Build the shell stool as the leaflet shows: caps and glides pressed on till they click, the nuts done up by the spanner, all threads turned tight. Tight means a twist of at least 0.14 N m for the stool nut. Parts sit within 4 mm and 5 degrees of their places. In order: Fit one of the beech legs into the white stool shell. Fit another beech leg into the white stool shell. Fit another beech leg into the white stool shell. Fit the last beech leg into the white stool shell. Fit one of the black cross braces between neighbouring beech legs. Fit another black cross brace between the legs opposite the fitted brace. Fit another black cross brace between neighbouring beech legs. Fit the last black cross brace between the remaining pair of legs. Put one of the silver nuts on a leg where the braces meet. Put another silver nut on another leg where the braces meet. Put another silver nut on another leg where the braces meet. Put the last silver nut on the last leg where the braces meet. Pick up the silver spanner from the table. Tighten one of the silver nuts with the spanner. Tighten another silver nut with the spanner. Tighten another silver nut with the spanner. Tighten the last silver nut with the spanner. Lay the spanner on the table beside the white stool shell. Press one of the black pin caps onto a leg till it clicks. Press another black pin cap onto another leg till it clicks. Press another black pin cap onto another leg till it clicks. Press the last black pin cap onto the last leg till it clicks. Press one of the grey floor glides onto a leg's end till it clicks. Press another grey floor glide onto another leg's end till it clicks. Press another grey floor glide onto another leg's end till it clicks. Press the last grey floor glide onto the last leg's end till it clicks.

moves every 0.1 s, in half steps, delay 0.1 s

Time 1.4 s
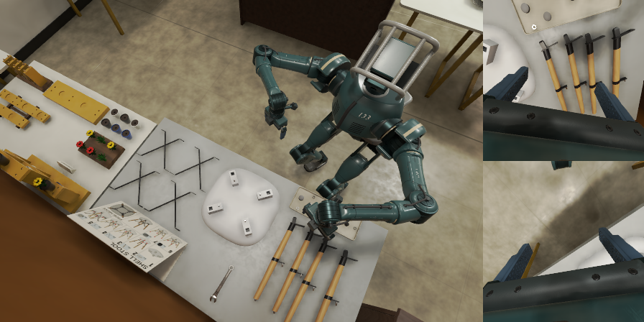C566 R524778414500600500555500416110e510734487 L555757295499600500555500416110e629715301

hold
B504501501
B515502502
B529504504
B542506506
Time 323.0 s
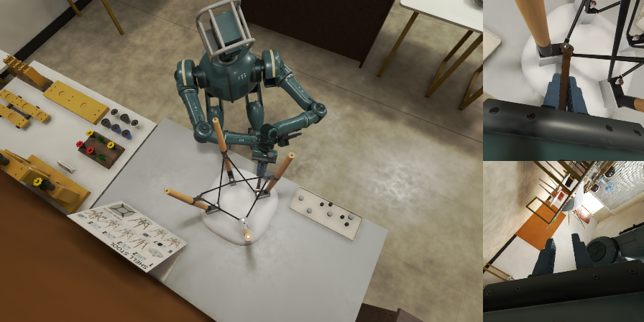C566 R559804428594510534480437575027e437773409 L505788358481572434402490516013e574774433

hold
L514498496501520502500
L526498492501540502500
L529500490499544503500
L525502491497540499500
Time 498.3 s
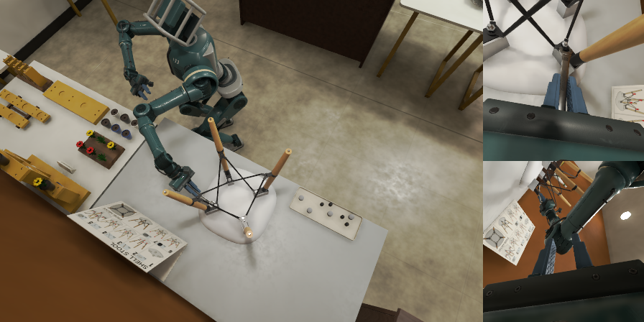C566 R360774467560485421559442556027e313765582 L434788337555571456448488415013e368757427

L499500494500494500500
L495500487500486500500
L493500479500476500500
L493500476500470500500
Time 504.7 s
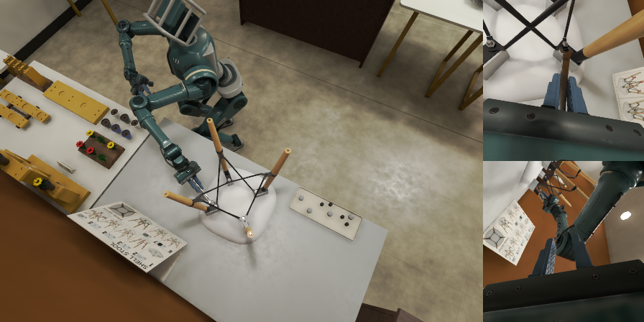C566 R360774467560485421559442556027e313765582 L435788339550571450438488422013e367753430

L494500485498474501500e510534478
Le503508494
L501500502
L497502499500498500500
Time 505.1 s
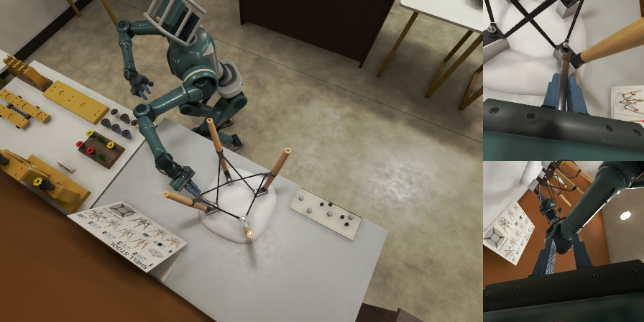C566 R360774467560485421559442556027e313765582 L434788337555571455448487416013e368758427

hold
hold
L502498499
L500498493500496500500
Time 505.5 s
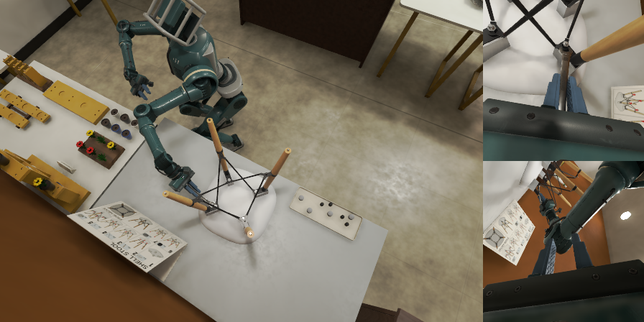C566 R360774467560485421559442556027e313765582 L434788337555571456449487415013e368758427

L495498482500484500500
L491500475500472500500
L490502474500466500500
L494500473500466500500
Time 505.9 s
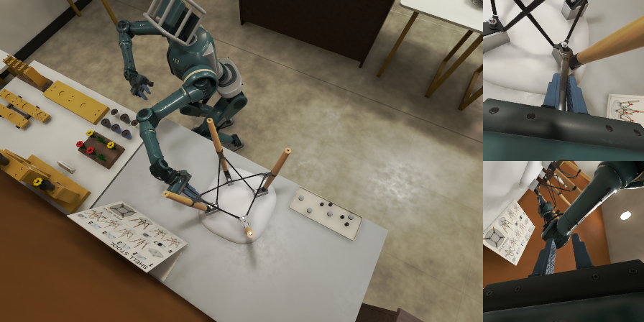C566 R360774467560485421559442556027e313765582 L432787332562571467465488407013e373762420

L498500476500468500500
L500500479500474500500
L503502489497484499500
L506502499
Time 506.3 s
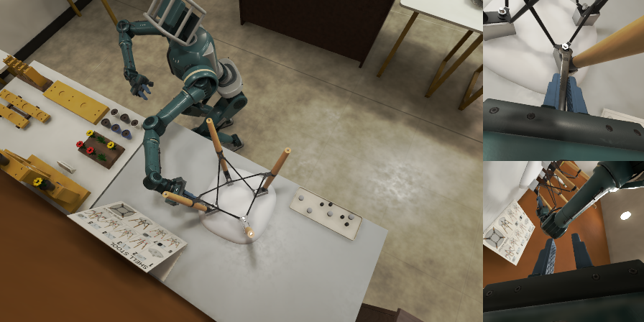C566 R360774467560485421559442556027e313765582 L432787328568571479483487402013e381762412

L509502508500504500500
L510498517503516501500
L508496530503534501500
L513498539502546499500
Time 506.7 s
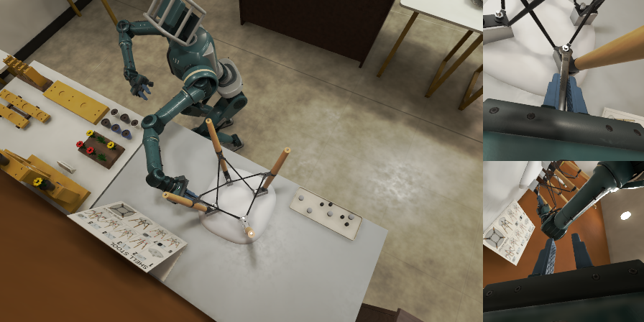C566 R360774467560485421559442556027e313765582 L434788331563571469469487406013e375762418

L518496543502552499500
L523496540502552499500e471434546
L524496534501548497500e491406533
L526496529502544496500
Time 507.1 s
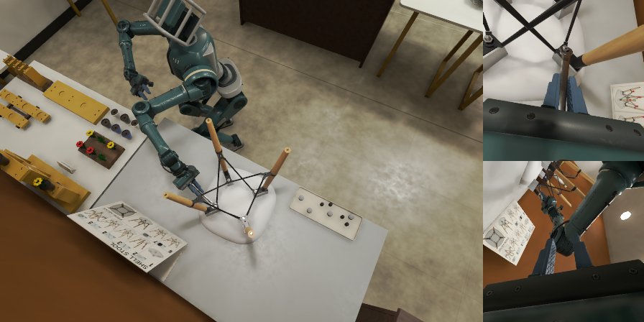C566 R360774467560485421559442556027e313765582 L438788338545571445434485426013e368747429

L528498528502544496500e520426502
L530500524502544496500e516472488
L530500520502544496500e521498472
L533500518502546496500
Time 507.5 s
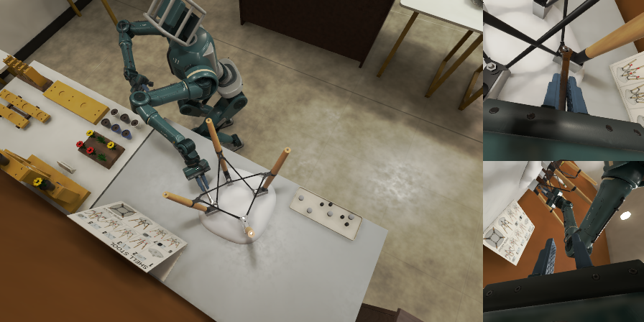C566 R360774467560485421559442556027e313765582 L444788343523571433412486455013e373737427

L530500515501542497500
L515500514501524497500
L494498513501498497500
L474496503502470499500
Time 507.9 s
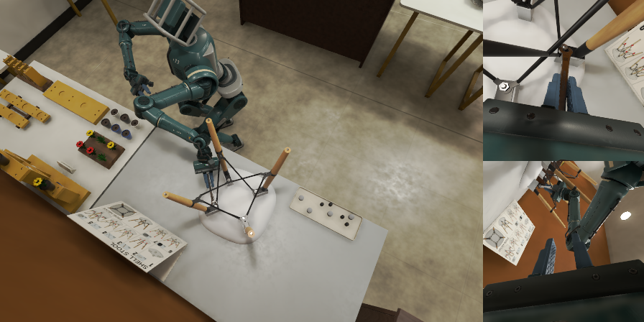C566 R360774467560485421559442556027e313765582 L447788346511570430405487472013e376735423

L462496490502452499500
L461498481500446500500
L465500479498448501500
L470502476498450501500
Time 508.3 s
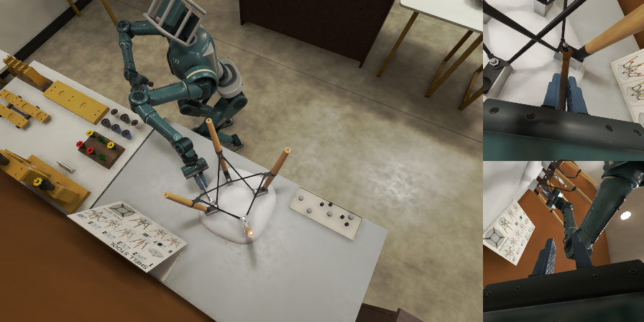C566 R360774467560485421559442556027e313765582 L439787343536571440422488439013e368741432

L471502466501446502500e492590482
L477504465501446502500
L488506479497464499500
hold
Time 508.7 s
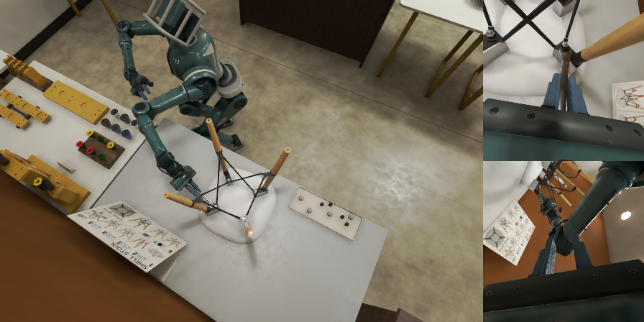C566 R360774467560485421559442556027e313765582 L434788336555571456447488416013e368757427

hold
L500498500501500502500
hold
hold
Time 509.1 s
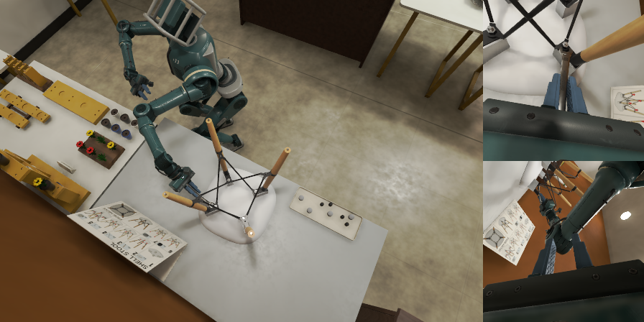C566 R360774467560485421559442556027e313765582 L434787336555571456448488415013e368757427

L497500490500490500500
L494500481500480500500
L492502474500472500500
L493500476500468500500
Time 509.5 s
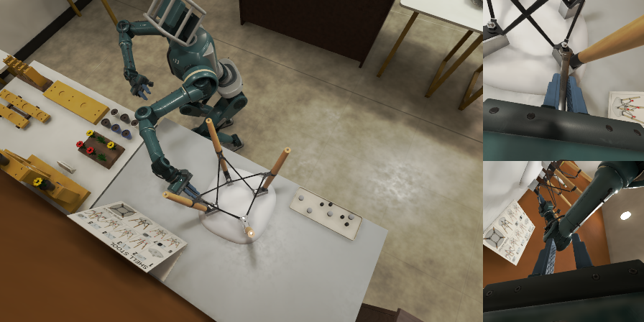C566 R360774467560485421559442556027e313765582 L433788333560571464460488409013e372760422

L496500477500470500500
L501500481498476501500
L503500489497484499500
L505500497
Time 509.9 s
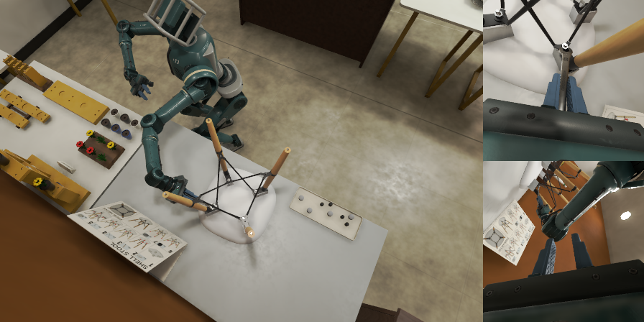C566 R360774467560485421559442556027e313765582 L433788329566571476478488403013e378762414

L507500505500506500500
L510498517501520502500
L510498526500534500500
L513496531500542500500
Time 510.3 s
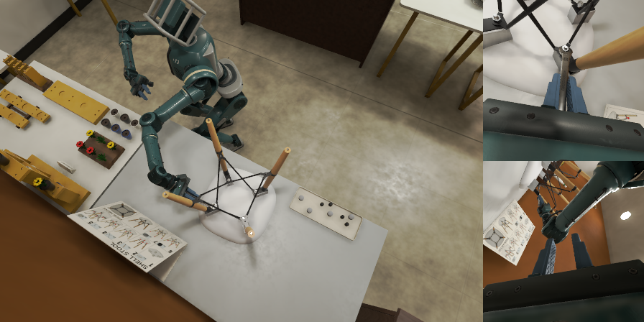C566 R360774467560485421559442556027e313765582 L435788332561571466464487408013e373760420

L517498534502548499500
L522496534502550499500
L522498531501548497500
L528498528502548496500e510424510
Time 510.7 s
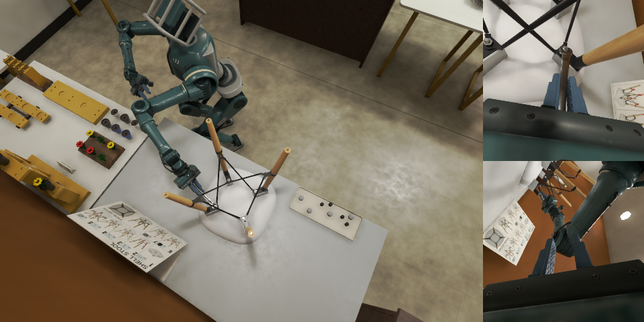C566 R360774467560485421559442556027e313765582 L439788339543570444432485429013e368746429

L528500525504548495500e518450495
L530500520502546496500e523470480
L531500517502546496500e531482466
L530500515502546496500e539482459
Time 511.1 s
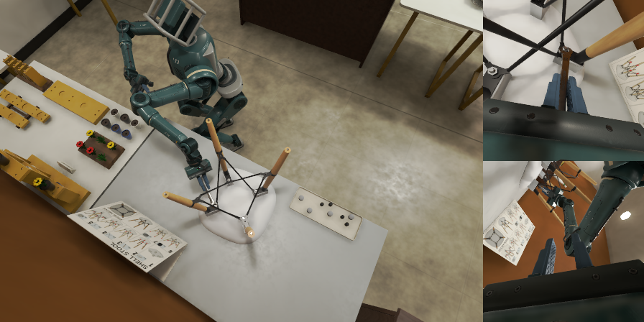C566 R360774467560485421559442556027e313765582 L445788343520570432410486459013e374736425

L520500514501532497500
L502500515501510497500
L480496505502480496500
L465496495502456499500
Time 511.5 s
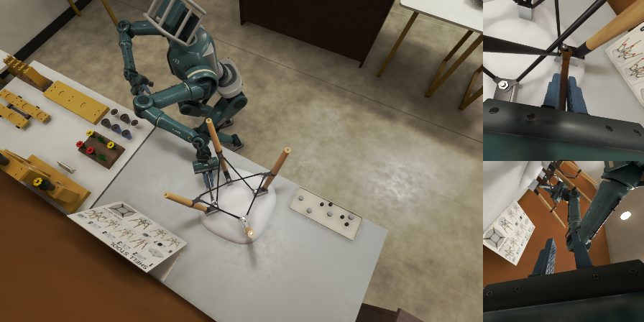C566 R360774467560485421559442556027e313765582 L445788346515571431407487467013e375735424

L462498485500448500500
L465500479500448500500
L468500477498450501500e478556510
L470504471498448501500e485594490
